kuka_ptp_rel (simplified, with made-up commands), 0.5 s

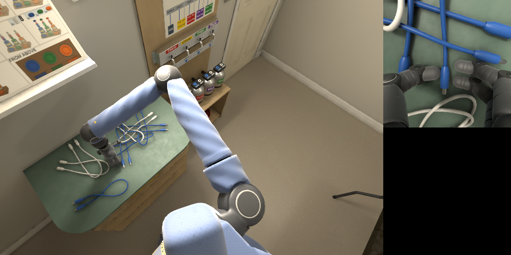R joints 101 17 -116 100 -66 6 3, 738 2 802, 0 0 -100, -98 19 0, 22, tips 0 -23 159, 15 22 160, -15 22 160. Torso joints 641. Base. Camera 155 -29 1950, 32 -36 -88, -69 -72 5

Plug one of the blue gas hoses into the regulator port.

GRIP(9.5)
SET_thumb({thumb_x 0.0, thumb_y 5.0, thumb_z -0.3})
SET_index({index_x 0.0, index_y -8.5, index_z -0.7})
SET_middle({middle_x 0.0, middle_y -5.3, middle_z -0.7})
